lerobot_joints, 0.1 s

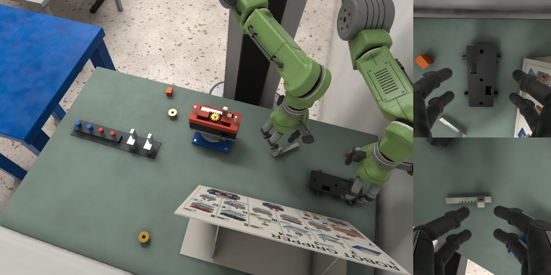R joints -43 17 42 32 144 111 -125, 459 156 882, -1 0 -100, 66 -75 0, 32, tips 18 -24 146, 18 24 147, -18 24 147, -18 -24 147. L joints 20 5 47 44 140 118 -61, 531 364 887, 0 0 -100, 100 -1 0, 81, tips 18 49 147, 18 -49 147, -18 -48 146, -18 48 146. Torso joints 798. Base. Camera 899 77 1603, -46 -15 -88, -30 95 -1
{"right_j1.pos": -43.0, "right_j2.pos": 16.9, "right_j3.pos": 42.2, "right_j4.pos": 31.5, "right_j5.pos": 144.3, "right_j6.pos": 110.6, "right_j7.pos": -124.5, "right_grip.pos": 25, "right_thumb_x.pos": 18.4, "right_thumb_y.pos": -23.8, "right_thumb_z.pos": 146.2, "right_index_x.pos": 18.4, "right_index_y.pos": 23.8, "right_index_z.pos": 146.7, "right_middle_x.pos": -18.4, "right_middle_y.pos": 23.9, "right_middle_z.pos": 146.7, "right_ring_x.pos": -18.4, "right_ring_y.pos": -23.9, "right_ring_z.pos": 146.6, "left_j1.pos": 20.2, "left_j2.pos": 5.3, "left_j3.pos": 47.2, "left_j4.pos": 43.6, "left_j5.pos": 140.1, "left_j6.pos": 118.3, "left_j7.pos": -60.7, "left_grip.pos": 64, "left_thumb_x.pos": 18.5, "left_thumb_y.pos": 48.7, "left_thumb_z.pos": 146.7, "left_index_x.pos": 18.4, "left_index_y.pos": -48.7, "left_index_z.pos": 146.9, "left_middle_x.pos": -18.4, "left_middle_y.pos": -48.4, "left_middle_z.pos": 146.3, "left_ring_x.pos": -18.4, "left_ring_y.pos": 48.4, "left_ring_z.pos": 146.4, "t1.pos": 798.0, "forward.pos": 0.0, "left.pos": 0.0, "turn_left.pos": 0.0}

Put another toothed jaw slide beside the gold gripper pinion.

{"right_j1.pos": -43.2, "right_j2.pos": 16.9, "right_j3.pos": 43.0, "right_j4.pos": 28.4, "right_j5.pos": 145.9, "right_j6.pos": 107.3, "right_j7.pos": -122.7, "right_grip.pos": 25, "right_thumb_x.pos": 18.4, "right_thumb_y.pos": -23.4, "right_thumb_z.pos": 146.2, "right_index_x.pos": 18.4, "right_index_y.pos": 23.8, "right_index_z.pos": 146.8, "right_middle_x.pos": -18.4, "right_middle_y.pos": 24.2, "right_middle_z.pos": 146.8, "right_ring_x.pos": -18.4, "right_ring_y.pos": -24.2, "right_ring_z.pos": 146.7, "left_j1.pos": 20.2, "left_j2.pos": 5.8, "left_j3.pos": 45.7, "left_j4.pos": 45.4, "left_j5.pos": 139.4, "left_j6.pos": 119.5, "left_j7.pos": -61.5, "left_grip.pos": 65, "left_thumb_x.pos": 18.5, "left_thumb_y.pos": 48.9, "left_thumb_z.pos": 146.7, "left_index_x.pos": 18.4, "left_index_y.pos": -48.6, "left_index_z.pos": 146.8, "left_middle_x.pos": -18.4, "left_middle_y.pos": -48.7, "left_middle_z.pos": 146.3, "left_ring_x.pos": -18.4, "left_ring_y.pos": 48.7, "left_ring_z.pos": 146.4, "t1.pos": 796.2, "forward.pos": 0.0, "left.pos": 0.0, "turn_left.pos": 0.0}
